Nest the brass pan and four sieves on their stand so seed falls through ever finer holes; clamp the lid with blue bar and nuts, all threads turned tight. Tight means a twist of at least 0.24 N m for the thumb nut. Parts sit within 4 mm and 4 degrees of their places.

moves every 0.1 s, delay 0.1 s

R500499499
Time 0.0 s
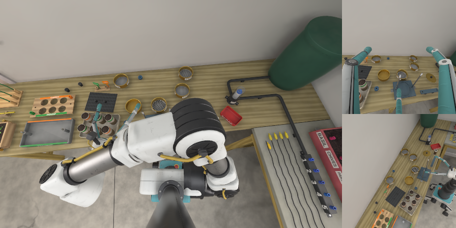C569 R450637304514539591591530473175t500404700i583548700m417548700e513567269

B500502500
B498509501
B496518501
B495527501
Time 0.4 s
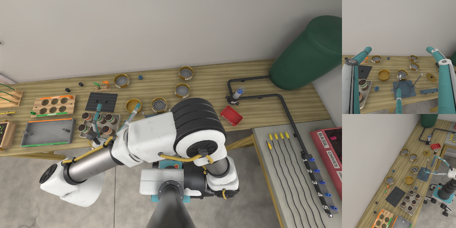C570 R450637304514539591591531473175t500404700i583548700m417548700e511567269

B493536502
R493501499 B491544503
B490550503
B489555503
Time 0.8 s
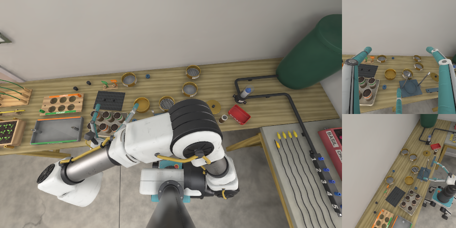C569 R448637304514539591591530473175t500404700i583548700m417548700e511568269

B488560504
B487565505
B487568505
B486570504
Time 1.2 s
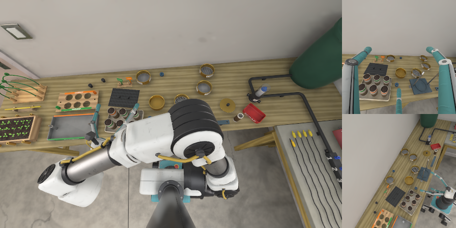C569 R448637304514539591591531473175t500404700i583548700m417548700e513568269

B486571504
B485571504
B486570505
B486567504
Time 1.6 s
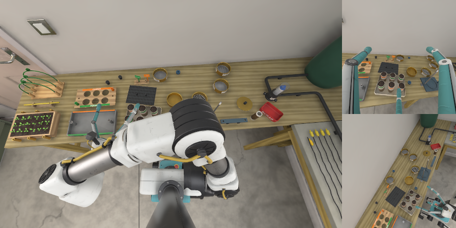C569 R450637304514539591591530473175t500404700i583548700m417548700e516568270

B488563504
B488558504
B490553504
B491546503
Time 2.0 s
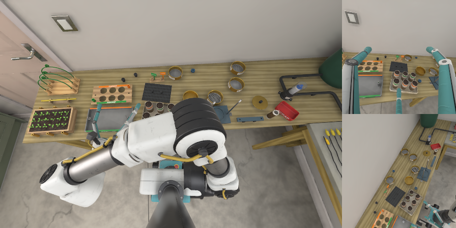C569 R451637304514539591591530473175t500404700i583548700m417548700e517567270

B492539502
B494531502
B496522501
B498513501
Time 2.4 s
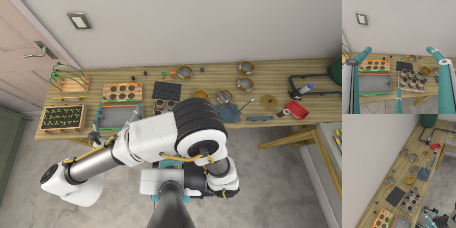C569 R452637304514539591591530473175t500404700i583548700m417548700e517567270

hold
hold
hold
hold
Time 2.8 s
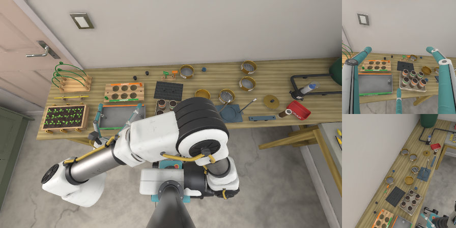C569 R452637304514539591591530473175t500404700i583548700m417548700e515567269

hold
hold
hold
hold
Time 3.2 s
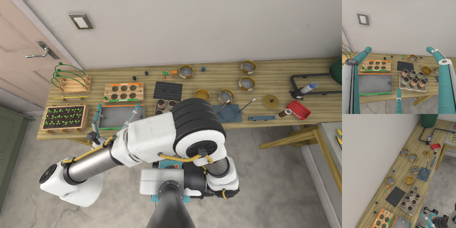C569 R450637304514539591591530473175t500404700i583548700m417548700e513567269

hold
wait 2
R500501499499500500500
R500504499497499500500e504499502
R501508499494498499500e507498503
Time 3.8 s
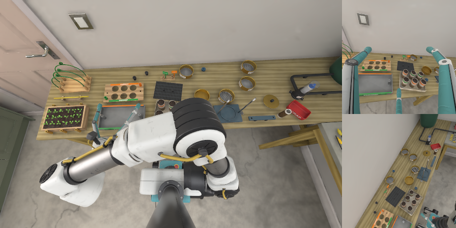C569 R450638304514540591591530473175t500404700i583548700m417548700e513567269

R502511499492497499500e510497504
R502514499489496499500e513496506
R502518498486495500500e517496507
R503521497484495501500e520495509
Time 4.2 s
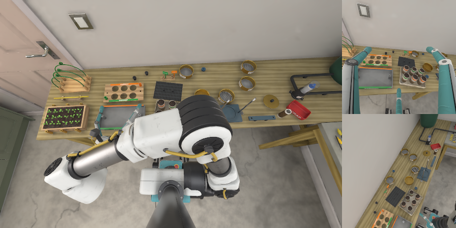C569 R451643304511549587593526473175t500404700i583548700m417548700e516567270

R503523494482494502500e523496510
R502524491479493503500e526495512
R501526488477492504500e529496513
R499525484475492506500e533496514
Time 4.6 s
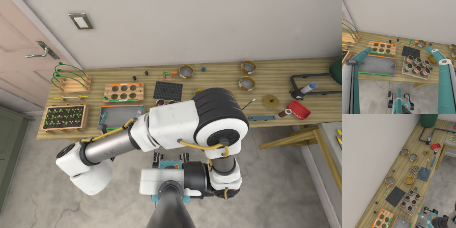C569 R451652301504567574594523475175t500404700i583548700m417548700e523565273

R497523480474491509500e536498514
R494519477473492512500e539499515
R491514474472492515500e542500516
R487507473471492519500e544502517
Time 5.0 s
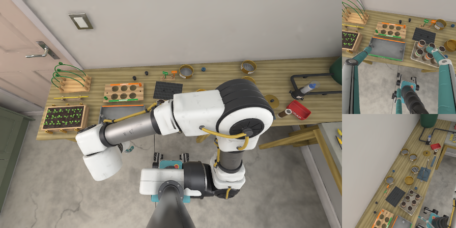C569 R449661293489586550594526477175t500404700i583548700m417548700e534564277

R482498473471493523500e547503517
R478487476472496527500e549506518
R475476482474498530500e550509517
R474464492476501534500e552512516
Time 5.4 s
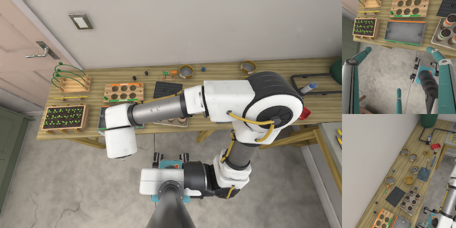C570 R441661282462590518586542472175t500404700i583548700m417548700e549564282

R474453504478505537500e554514515
R478443520480510539500e555517514
R484436537483515540500e555520513
R495433557485520540500e556522511
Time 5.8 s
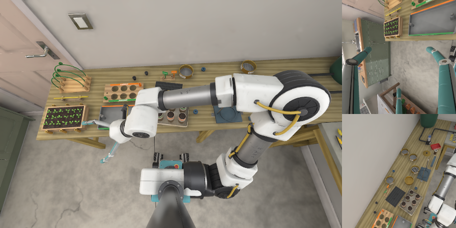C570 R430643284427568502559565453175t500404700i583548700m417548700e567568286

R508434575488525540500e556525508
R526440593490531537500e556527506
R544450606492537534500e555530503
R565466615493542529500e554531500
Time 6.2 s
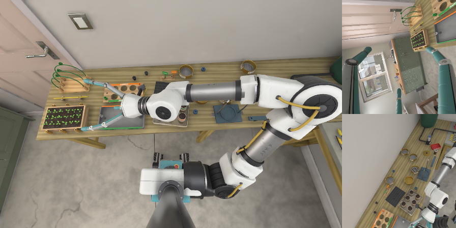C570 R433618311407530520509573432175t500404700i583548700m417548700e585576289

R585485618493546523500e551533498
R604504614492549517500e550534495
R618521607490551513500e546536494
R620526596485551512500e539535497
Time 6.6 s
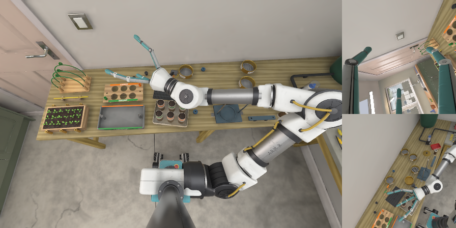C570 R464612355425510565453561436175t500404700i583548700m417548700e603588289

R609520582481547514500e528532502
R594513568478541516500e519527505
R582513553476537517500e514524507
R575518540475534517500e512523507
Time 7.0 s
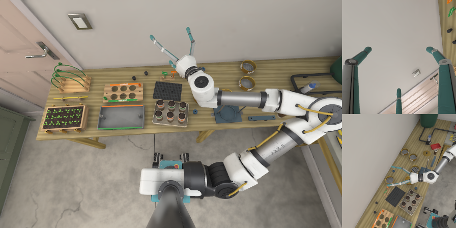C570 R504621385466520592416538460175t500404700i583548700m417548700e614599289

R570525528475531516500e511523507
R565532517474528514500e511522505
R559536507474525512500e511521503
R552538498474522511500e510520502
